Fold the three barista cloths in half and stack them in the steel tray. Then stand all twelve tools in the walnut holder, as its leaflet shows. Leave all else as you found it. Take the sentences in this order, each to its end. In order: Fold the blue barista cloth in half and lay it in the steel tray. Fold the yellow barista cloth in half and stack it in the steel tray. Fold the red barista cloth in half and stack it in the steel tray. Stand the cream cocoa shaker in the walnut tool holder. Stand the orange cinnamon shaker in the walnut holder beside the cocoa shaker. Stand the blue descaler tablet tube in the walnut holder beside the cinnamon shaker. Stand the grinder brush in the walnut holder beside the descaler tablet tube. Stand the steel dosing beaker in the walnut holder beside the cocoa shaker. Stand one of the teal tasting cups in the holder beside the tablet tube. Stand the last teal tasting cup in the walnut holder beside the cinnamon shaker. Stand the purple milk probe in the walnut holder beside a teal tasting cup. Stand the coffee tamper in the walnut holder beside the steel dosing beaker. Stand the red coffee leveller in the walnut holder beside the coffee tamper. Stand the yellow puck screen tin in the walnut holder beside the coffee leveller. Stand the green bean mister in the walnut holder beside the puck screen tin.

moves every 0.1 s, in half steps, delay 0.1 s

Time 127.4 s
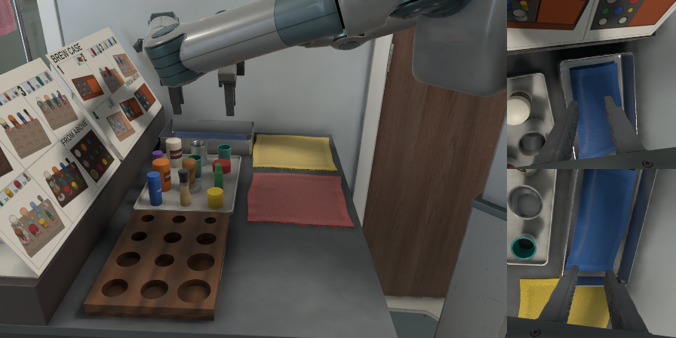C527 R484604555502594534502466594039e567541551 L444604558502594534502466594039e466539452

R504428500e494432497 L504428500e499438507
R504434498e494436494 L502434499e502442508
R504438498e493438492 L502438499e502442508
R504438498e493438492 L502438499e502442508
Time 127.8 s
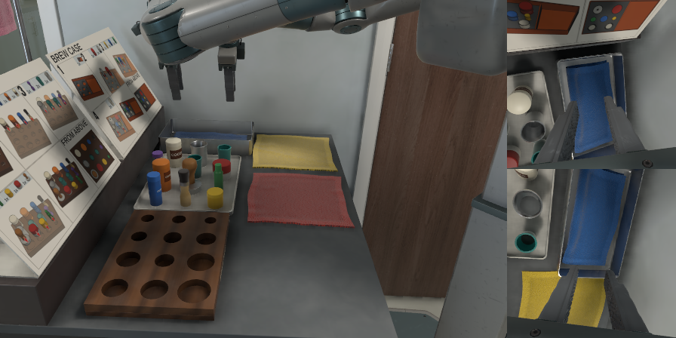C527 R484593555502594534502466594039e566530551 L444593558502594534502466594039e465528452

R504438500e494438494 L504438500e502442508
R504438500e494438494 L504438500e502442508
R504440500e494438494 L504438500e502442508
R504440500e493440492 L504440500e502442508
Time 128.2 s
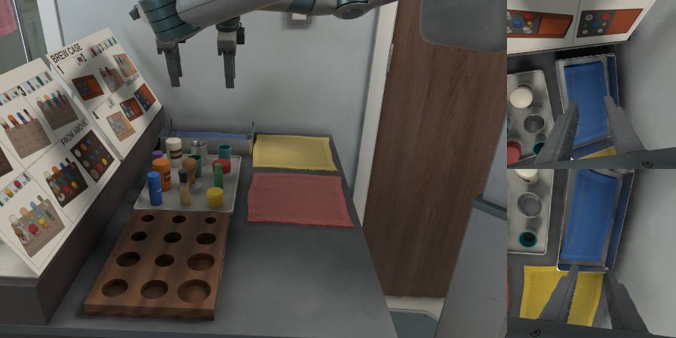C527 R484583555502594534502466594039e566520551 L444583558502594534502466594039e465518452

R504444500e495440491 L504442498e502444508
R504452500e494444489 L502452499e505448509
R504466500e495456491 L502464499e502462508
hold
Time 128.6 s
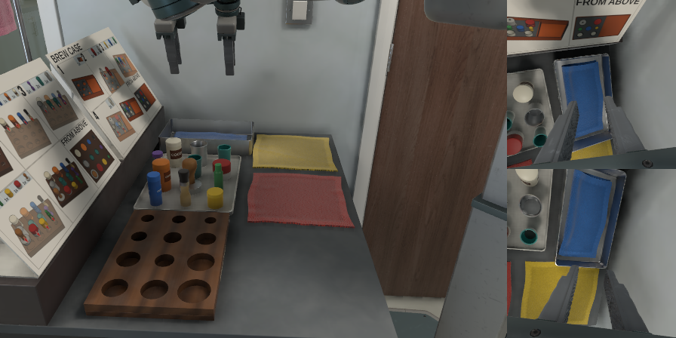C527 R484574555502594534502466594039e567511551 L444574558502594534502466594039e466509452

L504492500
hold
hold
hold
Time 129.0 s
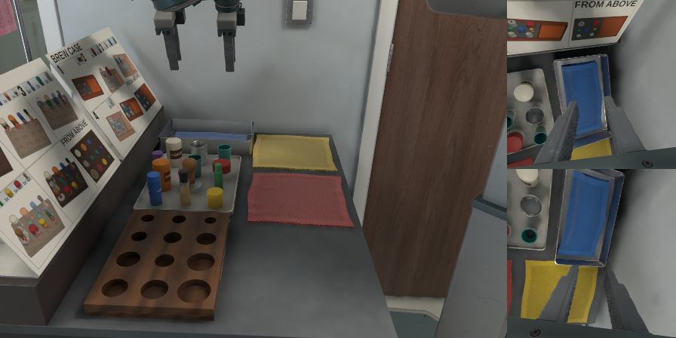C527 R484573555502594534502466594039e567510551 L444573558502594534502466594039e466509452

hold
R517504498498500501500 L517504498498500501500
R533512498497500499503 L532514496496500500503
R555526497493500499500 L555528497494500501500
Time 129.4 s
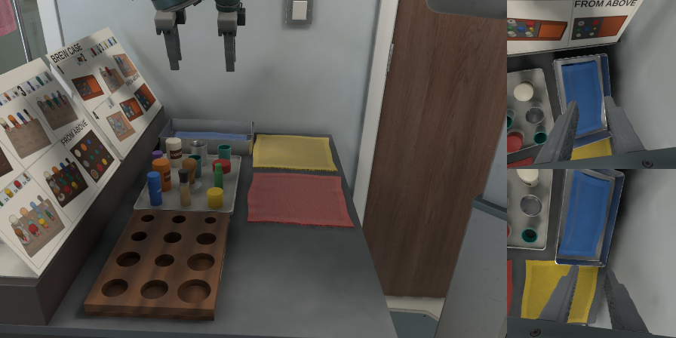C527 R486574555502594533502467594042e568512552 L446574557502594533502467594042e466509452

R573536496491500500503 L573536496492500502503
R589546496489500501500 L589544496489500501500
R600552495489500501503 L600550495489500501503
R605556495488500500500 L605554495488500500500
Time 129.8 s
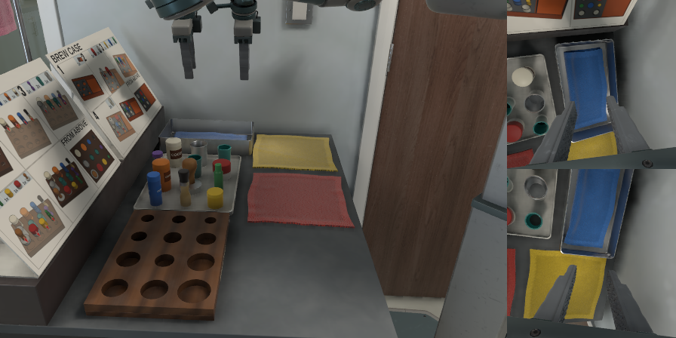C527 R499581555501596529502471596048e579522561 L459581557501596528502472596048e468513453

R606558494488500500504 L605558492488498500503
R605558492488500500500 L605556492487498501500
R605558492487500501500 L606558494487500501503
R606560494486500499500 L605558495488500502500
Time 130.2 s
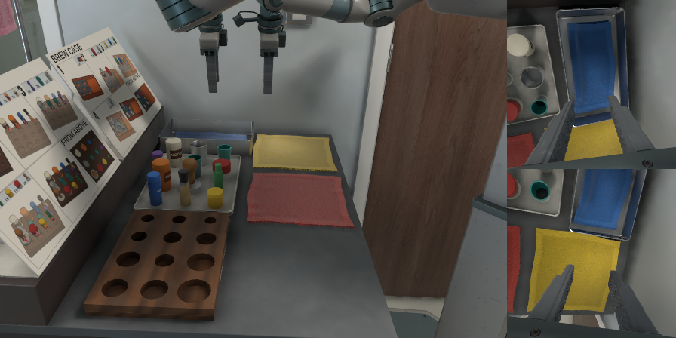C527 R516591554500597522502478597052e595534569 L476591556501598522501478598054e472520456

R605562497486500499504 L603562496487500501500
R602566499486500499500 L602566499487500501500
R596570500487500501500 L596568500487500501500
R592574502487502501500e596536520 L592576502485502502500
